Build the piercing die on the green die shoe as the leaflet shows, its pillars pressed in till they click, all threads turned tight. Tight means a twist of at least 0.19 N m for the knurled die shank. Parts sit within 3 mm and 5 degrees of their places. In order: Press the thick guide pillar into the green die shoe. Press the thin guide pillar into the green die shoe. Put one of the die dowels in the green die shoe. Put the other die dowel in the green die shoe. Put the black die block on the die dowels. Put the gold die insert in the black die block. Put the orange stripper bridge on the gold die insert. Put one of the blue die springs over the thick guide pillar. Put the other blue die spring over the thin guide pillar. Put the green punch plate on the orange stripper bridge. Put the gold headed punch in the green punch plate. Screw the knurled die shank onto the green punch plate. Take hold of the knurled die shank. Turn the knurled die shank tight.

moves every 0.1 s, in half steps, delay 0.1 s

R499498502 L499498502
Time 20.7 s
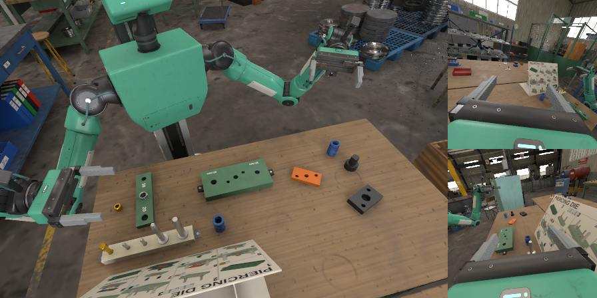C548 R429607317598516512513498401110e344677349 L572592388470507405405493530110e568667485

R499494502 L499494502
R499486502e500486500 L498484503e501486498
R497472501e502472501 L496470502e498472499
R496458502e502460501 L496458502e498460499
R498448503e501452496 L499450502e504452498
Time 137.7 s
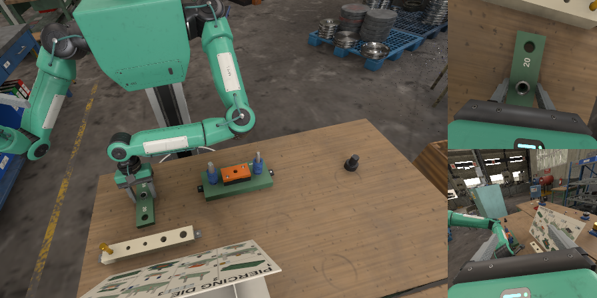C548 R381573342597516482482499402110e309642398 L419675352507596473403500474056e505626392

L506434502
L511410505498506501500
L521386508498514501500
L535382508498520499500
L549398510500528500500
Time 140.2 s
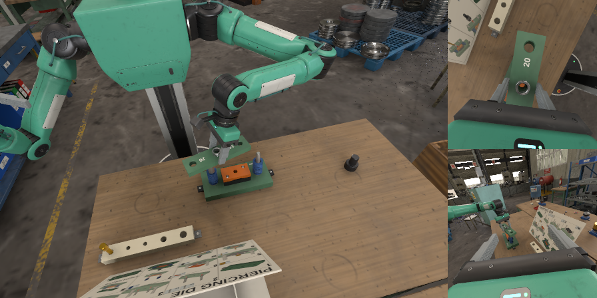C548 R382573342597516482482499402110e309642398 L492635365474596490463499593056e573596435

L548496514500526500500e518486532
L533502509500518500500e509492519
L519504505500510500500e504498509
L507500504e501500502
L503492503500502500500e499502498
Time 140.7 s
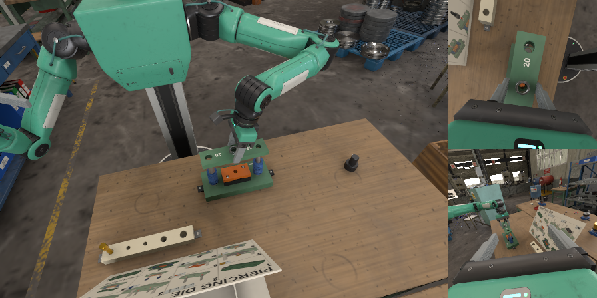C548 R382573342597516482482499402110e309642398 L500638367473596495478499597056e575595440

Le501496498
L499488504
hold
hold
L499488502
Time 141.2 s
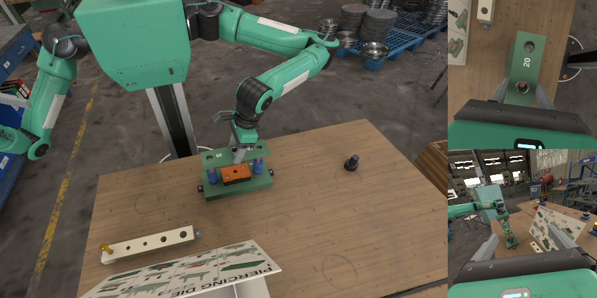C548 R382573342597516482482499402110e309642398 L500638367473596495478499598056e575595440

L498488501
L496486501
hold
L499488504
hold
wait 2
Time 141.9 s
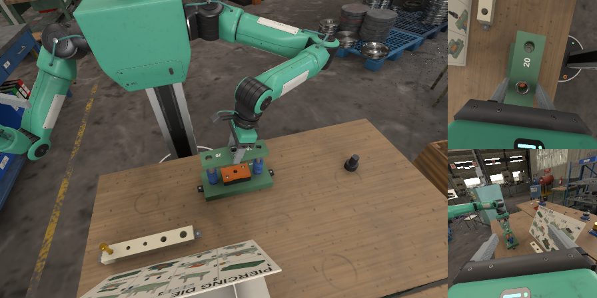C548 R382573342597516482482499402110e309642398 L499638367473596495478499598056e575595440

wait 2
L499496504498500499500
L497506503
L498512506
L499510504
L501512504
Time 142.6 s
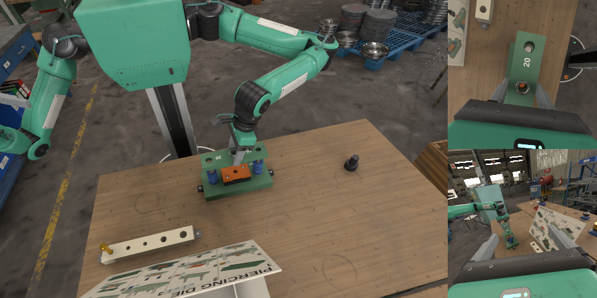C548 R382573342597516482482499402110e309642398 L499642367473596494478500598056e575596441

L499516502498500501500
L497520503
L499518504
L499514504
L499508504
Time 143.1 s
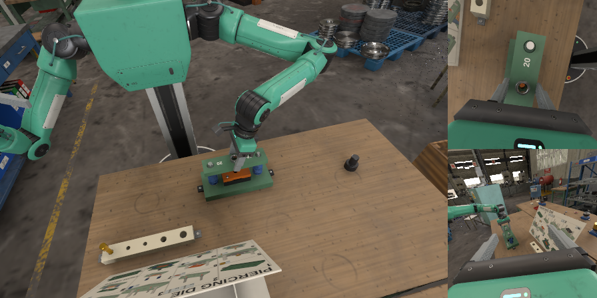C548 R382573342597516482482499402110e309642398 L499650367473596493478501598056e575599442

L499500504
hold
hold
hold
L498496501500500500512
hold
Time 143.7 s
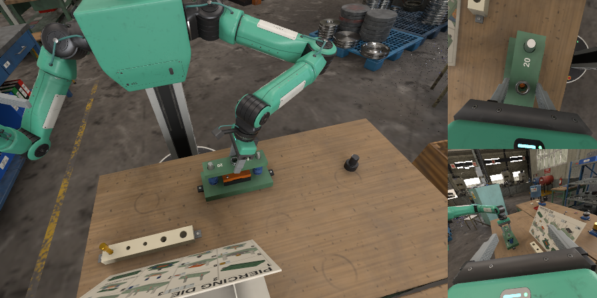C548 R382573342597516482482498402110e309642398 L499651367473596493478501598064e575600442

hold
hold
L499494502
L498476501
L488454497500498500500
